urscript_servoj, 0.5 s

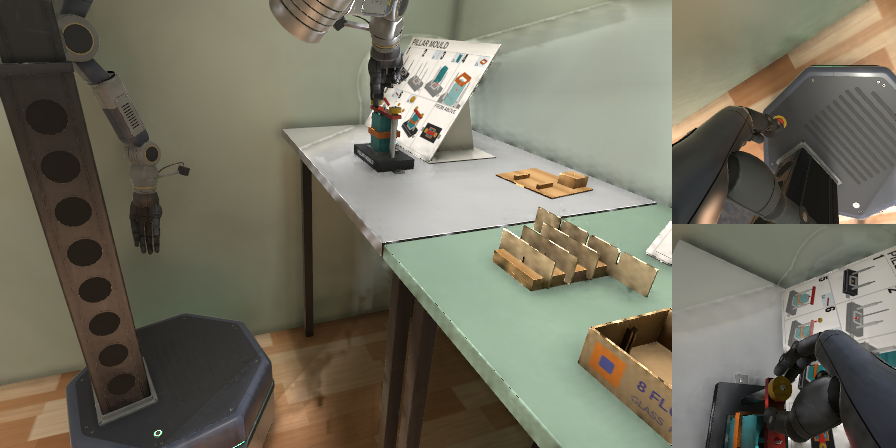R joints 44 48 -78 75 62 -56 -28, 549 -134 937, 0 -2 -100, 64 77 -1, 36, tips 15 21 125, 24 72 126, 7 72 126, -10 40 64, -22 39 60. L joints 12 -21 5 39 16 -29 54, 43 153 564, -16 -71 -69, 2 -70 72, 96, tips 15 12 123, 21 -106 124, 4 -106 125, -13 -107 122, -28 -104 102. Torso joints 720. Base. Camera -106 -953 1109, 50 75 -43, 84 -55 1
servoj([0.7611, 0.8432, -1.3562, 1.3134, 1.0884, -0.9755, -0.4863]) # right
rq_move(160) # right
set_thumb([0.015, 0.021, 0.125]) # right
set_index([0.024, 0.072, 0.126]) # right
set_middle([0.007, 0.072, 0.126]) # right
set_ring([-0.010, 0.040, 0.064]) # right
set_little([-0.022, 0.039, 0.060]) # right
servoj([0.2040, -0.3697, 0.0856, 0.6846, 0.2800, -0.5074, 0.9351]) # left
rq_move(0) # left
set_thumb([0.015, 0.012, 0.123]) # left
set_index([0.021, -0.106, 0.124]) # left
set_middle([0.004, -0.106, 0.125]) # left
set_ring([-0.013, -0.107, 0.122]) # left
set_little([-0.028, -0.104, 0.102]) # left
set_torso([0.720])
set_base([0.000, 0.000, 0.0000])

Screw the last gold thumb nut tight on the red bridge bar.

servoj([0.7078, 0.9067, -1.3350, 1.1861, 1.3435, -1.0367, -0.8482]) # right
set_ring([-0.010, 0.040, 0.066]) # right
servoj([0.2040, -0.3704, 0.0856, 0.6848, 0.2800, -0.5064, 0.9350]) # left
set_base([0.000, 0.000, -0.0001])
